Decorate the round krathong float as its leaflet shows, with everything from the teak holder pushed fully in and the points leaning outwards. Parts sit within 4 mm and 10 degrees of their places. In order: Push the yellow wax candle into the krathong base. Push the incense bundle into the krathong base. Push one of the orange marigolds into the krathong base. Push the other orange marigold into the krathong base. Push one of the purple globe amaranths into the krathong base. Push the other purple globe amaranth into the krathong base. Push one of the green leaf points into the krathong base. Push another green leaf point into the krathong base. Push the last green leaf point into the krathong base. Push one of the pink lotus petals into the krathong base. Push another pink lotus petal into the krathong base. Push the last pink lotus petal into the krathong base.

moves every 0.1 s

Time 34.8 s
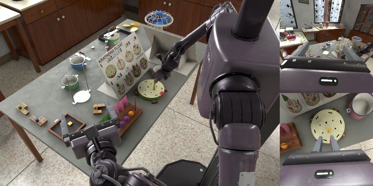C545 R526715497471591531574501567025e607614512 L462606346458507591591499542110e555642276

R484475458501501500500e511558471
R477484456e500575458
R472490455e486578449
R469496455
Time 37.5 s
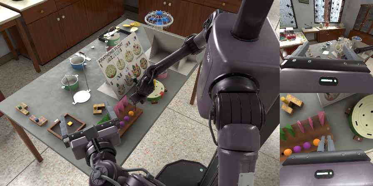C545 R492730464472591532574500567007e573649496 L462606346458507591591499542110e555642276

R501483500
R503477504
R506478511500503500500
R510481523500505500500
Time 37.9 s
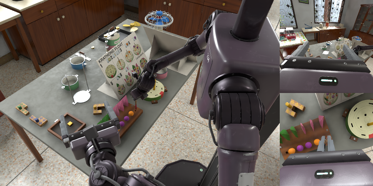C545 R493722466472591532576500566007e578651494 L462606346458507591591499542110e555642276

R515482536500505500500
R518483545500505500500
R519485548500506500500e523489509
R519487548500506500500e521485512
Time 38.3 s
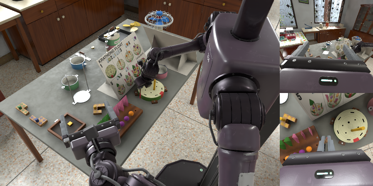C545 R501714484475591534581501559007e589647498 L462606346458507591591499542110e555642276

R520489548501506500500e518478516
R519490547501506500500e516474518
R518493544500505500500e515472516
R517497539500505500500
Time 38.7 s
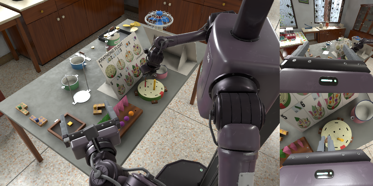C545 R509710505478591536585500552007e597635505 L462606346458507591591499542110e555642276

R514501533500506500500
R510506523501505500500
R505512511501503500500
R502511503
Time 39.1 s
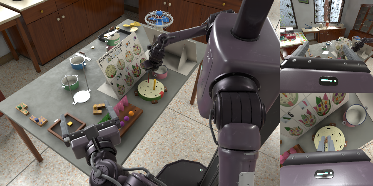C545 R513713515481590538589500546007e600630508 L462606346458507591591499542110e555642276

R501504500
R502500499500500500500
hold
hold
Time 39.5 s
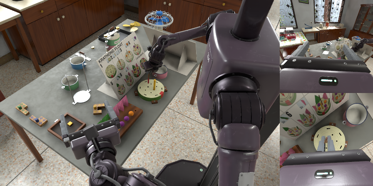C545 R513714515481590538589500546007e600630508 L462606346458507591591499542110e555642276

R501506500
R500511500
R500513499
R501512499
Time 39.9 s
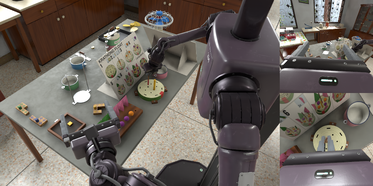C545 R513719515481590538589500546007e599631507 L462606346458507591591499542110e555642276

R502509500
R501505500
R501505499
R501506499
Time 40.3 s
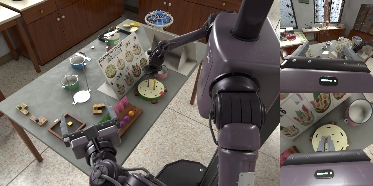C545 R513722515481590538589500546007e599632507 L462606346458507591591499542110e555642276

R501508500
R501509500
R501510500
R501510500
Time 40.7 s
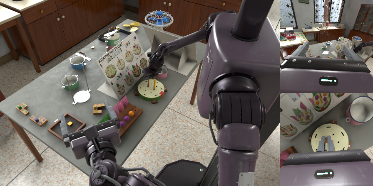C545 R513726515481590538589500546007e598633506 L462606346458507591591499542110e555642276

R501505500
R501501500
hold
hold
R501500500
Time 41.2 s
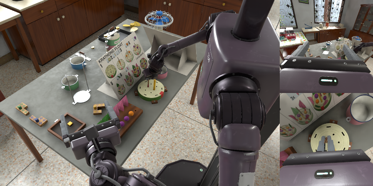C545 R513728515481590538589500546007e598634506 L462606346458507591591499542110e555642276

R501499500
hold
R501499500500500500510
R501499500500500500504
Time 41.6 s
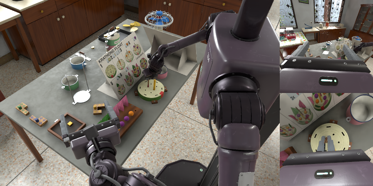C545 R513728515481590538589500546007e598634506 L462606346458507591591499542110e555642276

hold
hold
hold
hold
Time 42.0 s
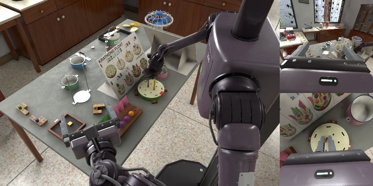C545 R513727515481590538589500546011e598633506 L462606346458507591591499542110e555642276

R501499499500500500514
hold
hold
R501500500
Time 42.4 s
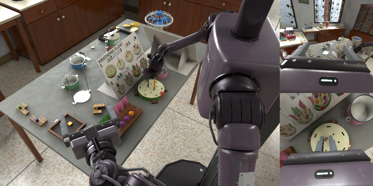C545 R513727515481590538589499546023e598634506 L462606346458507591591499542110e555642276

hold
hold
hold
hold
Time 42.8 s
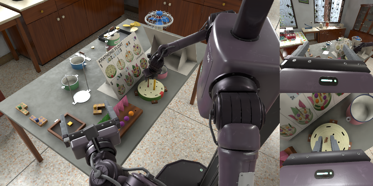C545 R513728515481591538589499546025e598634506 L462606346458507591591499542110e555642276

hold
hold
R503490496
R505479492
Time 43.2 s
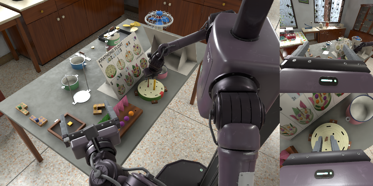C545 R513725514481590538589500546025e599633506 L462606346458507591591499542110e555642276

R507471488e508495501
R508467485
R505474483499502500500
R499485481498504500514
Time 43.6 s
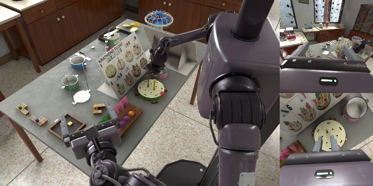C545 R516713507481591537590501544025e602632506 L463606346458507591591499542110e555642276

R492498472497505500500
R485507463496505501500
R481513457496505501500
R480515456497505500500
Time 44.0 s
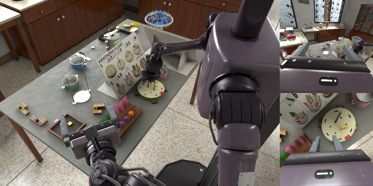C545 R508716491483593534593504537039e595647496 L462606346458507591591499542110e555642276

R479516456497504500500
R479517456496504501500
R480518458496505501500
R481518459497505501500
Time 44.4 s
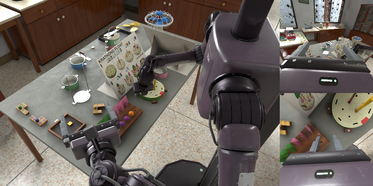C545 R498724471485594530595506530039e584658485 L462606346458507591591499542110e555642276

R480520459497505501500
R480521461496505500500
R482522466496505500500
R485522473496505501500
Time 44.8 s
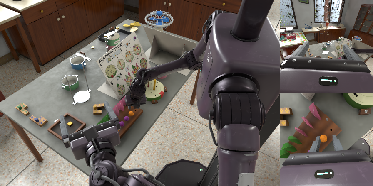C545 R489734455487596527597507522039e571661478 L462606346458507591591499542110e555642276

R490522486497504501500
R495521499498502501500
R498519505499501501500
R500515506
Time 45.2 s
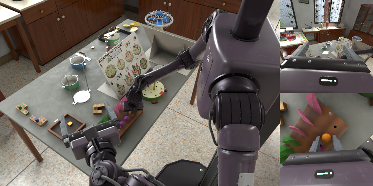C545 R487743454487596525598508518039e565660478 L462606346458507591591499542110e555642276

R500507503
hold
hold
hold
R501500501500500500461
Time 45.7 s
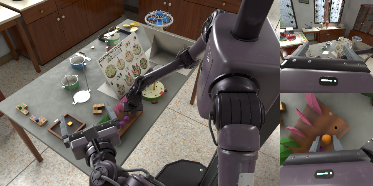C545 R487745454487596525598508518039e565659479 L462606346458507591591499542110e555642276

hold
hold
hold
hold
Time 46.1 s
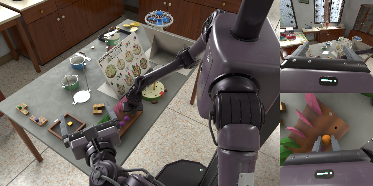C545 R486745454487596525598508518028e565659479 L462606346458507591591499542110e555642276

hold
R501498500
R501488500
R502479501
R506478507
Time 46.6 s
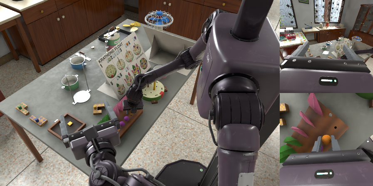C545 R487741454487596525598508518028e567660478 L462606346458507591591499542110e555642276

R511481515
R519485528
R525488538
R529490544
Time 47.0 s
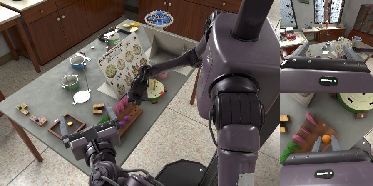C545 R494733465487596525598509518028e577659483 L462606346458507591591499542110e555642276

R530492545
R530493544e529482522
R529495543e528479523
R528497542e524475524
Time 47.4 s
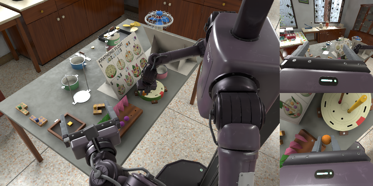C545 R507730485487596525598508518028e590651493 L462606346458507591591499542110e555642276

R526499539
R522503533
R518508526
R511512515
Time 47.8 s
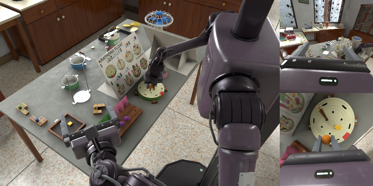C545 R517731499487596525598508518028e598640502 L462606346458507591591499542110e555642276

R505513506
R501508501
hold
R501500499
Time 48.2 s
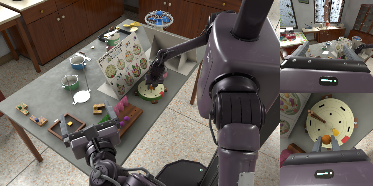C545 R518735501487596525598508518028e598640502 L462606346458507591591499542110e555642276

hold
hold
R501501500
R501503500
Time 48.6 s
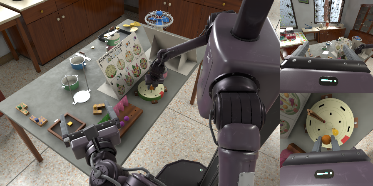C545 R518736501487596525598508518028e598640502 L462606346458507591591499542110e555642276

R500504500
R500505501
R501508500
R502510500
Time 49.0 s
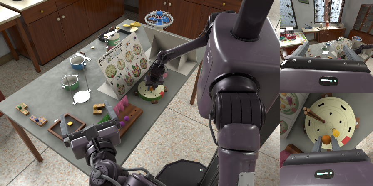C545 R518738501487596525598508518028e597641501 L462606346458507591591499542110e555642276

R501510500
R501510500
R501506499
hold
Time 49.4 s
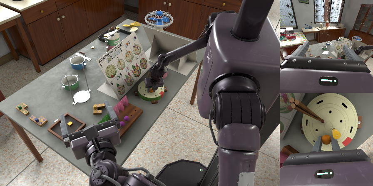C545 R518742501487596525598508518028e597642501 L462606346458507591591499542110e555642276

hold
R501500500500500500510
hold
hold
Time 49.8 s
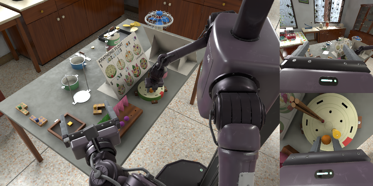C545 R518742501487596525598508518038e597642501 L462606346458507591591499542110e555642276

hold
R501498499
R502490497
R503482495500499500500
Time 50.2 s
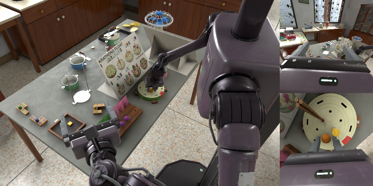C545 R518741500487596525598508518038e597641501 L462606346458507591591499542110e555642276

R500479491499494500500
R496480486499488499500
R491483480499485498500
R487486476499483497500
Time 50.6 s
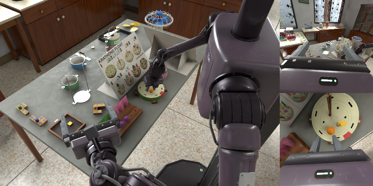C545 R515732493485597521593507536038e597639503 L462606346458507591591499542110e555642276

R485488474499482498500
R485489473498482498500e487511494
R485491473498482498500e486512493
R484492473499481499500e484511494
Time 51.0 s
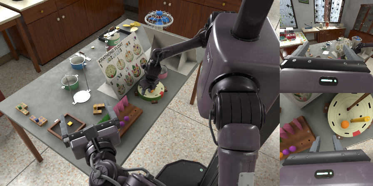C545 R508727481483597514579505561038e591643501 L462606346458507591591499542110e555642276

R484493473499482500500
R483494473499482500500
R483495473500482500500
R483497473500482500500
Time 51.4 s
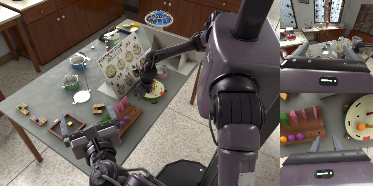C545 R500725469480598509559505581038e583647498 L462606346458507591591499542110e555642276

R484497473500482500500
R484498473499482501500
R484499473499482501500
R483500473500482501500
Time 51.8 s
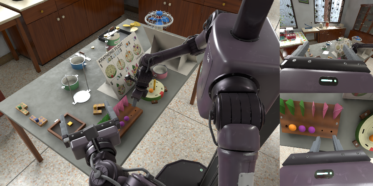C545 R492724457478597502534506594038e575650495 L462606346458507591591499542110e555642276

R483501473500482502500
R483502473500482502500
R484504473500482502500
R483505474500482503500
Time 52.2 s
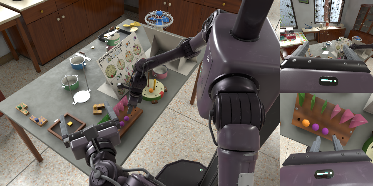C545 R484726444475597496506506600038e566652491 L462606346458507591591499542110e555642276

R483506475501482503500
R484507475501482503500
R484509475500482504500
R484511476500483504500e485502488
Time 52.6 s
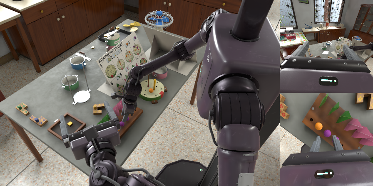C545 R477730434473596491482504598038e558653487 L462606346458507591591499542110e555642276

R484514478501483504500e484502487
R485517480501483505500e483501488
R487521486501486504500e486501488
R490523492501491503500
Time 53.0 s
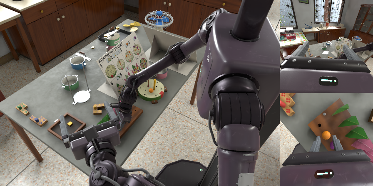C545 R469739425470594485457500590038e551653481 L462606346458507591591499542110e555642276

R494520496500496502500
R497515498
R499508499
R500502500
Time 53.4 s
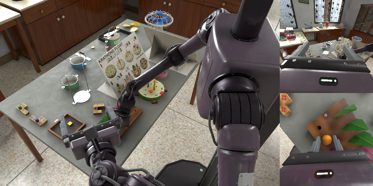C545 R467745424469594484455500589038e549654478 L462606346458507591591499542110e555642276

R501500501500500500500
hold
R501499501500500500462
hold
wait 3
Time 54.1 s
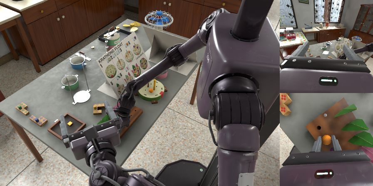C545 R467745424470594485455500589029e549654478 L462606346458507591591499542110e555642276

hold
R501497501
R501487501
R502475501
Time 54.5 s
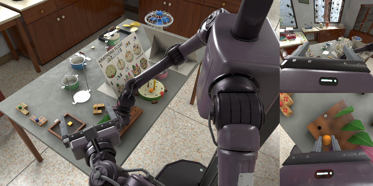C545 R467741424470594485455500589028e549654478 L462606346458507591591499542110e555642276

R508463504
R516457509
R523457515
R529460519
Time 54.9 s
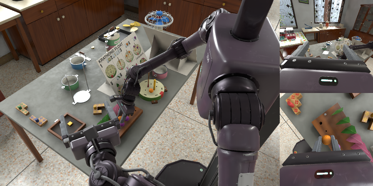C545 R475723429469594484455500589028e554650488 L462606346458507591591499542110e555642276

R532463523
R533466527e524486526
R533469530
R533471532
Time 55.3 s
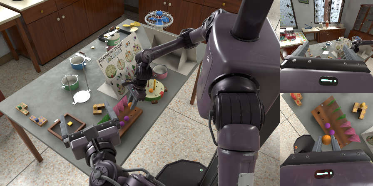C545 R489708441469594485455500589028e566643500 L462606346458507591591499542110e555642276

R531473535
R531476537
R530478540
R528479542
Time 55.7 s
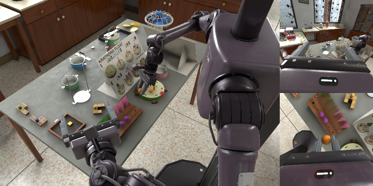C545 R502697458469594485455500589028e580626513 L462606346458507591591499542110e555642276

R526482543
R524485545
R522489547
R519492548
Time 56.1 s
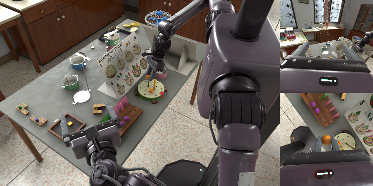C545 R512692478470594484454500589028e590591519 L462606346458507591591499542110e555642276

R516496550
R514501552
R511508552
R509515550
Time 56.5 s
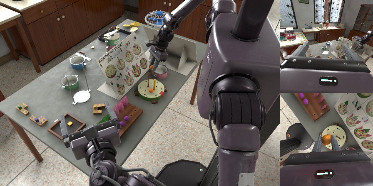C545 R517694500470594484454500589028e591573516 L462606346458507591591499542110e555642276

R506523546
R503531542
R501539534
R500543526
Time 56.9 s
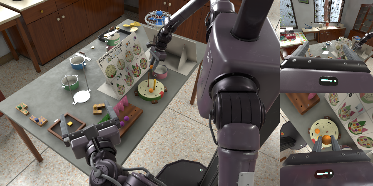C545 R518709518470594484454501589028e590584519 L462606346458507591591499542110e555642276

R500546516
R500546508
R501541503
R500534500
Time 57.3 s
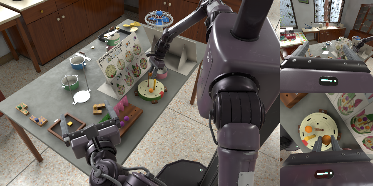C545 R518728521470594484454500589028e590606518 L462606346458507591591499542110e555642276

R501527499
R500519499
R500509499
hold
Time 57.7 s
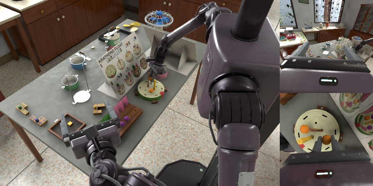C545 R518736521470594484455500589028e589616516 L462606346458507591591499542110e555642276

hold
R502499499
R501500499
R501501499
